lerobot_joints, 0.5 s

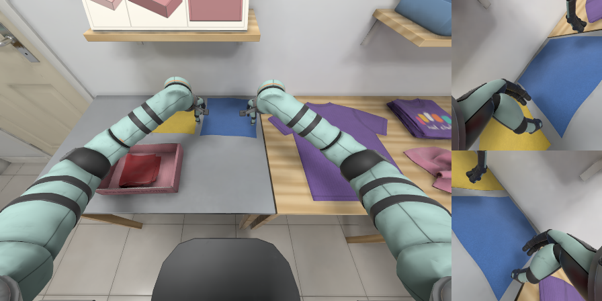R joints 64 34 -42 89 61 -94 74, 628 -102 830, -1 0 -100, 99 11 -1, 40, tips 13 13 105, 18 65 106, 3 66 105. L joints 64 34 -41 86 63 -90 66, 636 105 831, -1 0 -100, -98 19 1, 40, tips 13 -13 104, 18 -66 106, 3 -65 105. Torso joints 179. Base. Head 0 45. Camera 182 0 1281, 54 0 -84, 0 -100 0
{"right_j1.pos": 63.8, "right_j2.pos": 33.8, "right_j3.pos": -41.6, "right_j4.pos": 88.7, "right_j5.pos": 61.0, "right_j6.pos": -93.8, "right_j7.pos": 74.0, "right_grip.pos": 49, "right_thumb_x.pos": 12.6, "right_thumb_y.pos": 13.3, "right_thumb_z.pos": 104.6, "right_index_x.pos": 17.9, "right_index_y.pos": 65.3, "right_index_z.pos": 105.6, "right_middle_x.pos": 3.2, "right_middle_y.pos": 65.8, "right_middle_z.pos": 105.2, "left_j1.pos": 64.5, "left_j2.pos": 34.4, "left_j3.pos": -41.2, "left_j4.pos": 86.2, "left_j5.pos": 62.7, "left_j6.pos": -89.5, "left_j7.pos": 65.9, "left_grip.pos": 49, "left_thumb_x.pos": 12.5, "left_thumb_y.pos": -13.2, "left_thumb_z.pos": 104.2, "left_index_x.pos": 18.1, "left_index_y.pos": -65.7, "left_index_z.pos": 105.5, "left_middle_x.pos": 3.3, "left_middle_y.pos": -65.2, "left_middle_z.pos": 105.2, "t1.pos": 178.6, "forward.pos": 0.0, "left.pos": 0.0, "turn_left.pos": 0.0, "pan.pos": 0.1, "tilt.pos": 45.1}

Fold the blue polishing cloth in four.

{"right_j1.pos": 67.8, "right_j2.pos": 28.7, "right_j3.pos": -42.2, "right_j4.pos": 69.9, "right_j5.pos": 54.2, "right_j6.pos": -83.5, "right_j7.pos": 69.4, "right_grip.pos": 49, "right_thumb_x.pos": 12.7, "right_thumb_y.pos": 13.1, "right_thumb_z.pos": 104.6, "right_index_x.pos": 17.9, "right_index_y.pos": 65.4, "right_index_z.pos": 105.5, "right_middle_x.pos": 3.3, "right_middle_y.pos": 65.8, "right_middle_z.pos": 105.1, "left_j1.pos": 71.0, "left_j2.pos": 24.8, "left_j3.pos": -43.3, "left_j4.pos": 63.7, "left_j5.pos": 54.7, "left_j6.pos": -78.5, "left_j7.pos": 61.0, "left_grip.pos": 49, "left_thumb_x.pos": 12.6, "left_thumb_y.pos": -13.0, "left_thumb_z.pos": 104.2, "left_index_x.pos": 18.1, "left_index_y.pos": -65.7, "left_index_z.pos": 105.5, "left_middle_x.pos": 3.3, "left_middle_y.pos": -65.3, "left_middle_z.pos": 105.1, "t1.pos": 178.6, "forward.pos": 0.0, "left.pos": -0.1, "turn_left.pos": 0.0, "pan.pos": 0.1, "tilt.pos": 45.1}
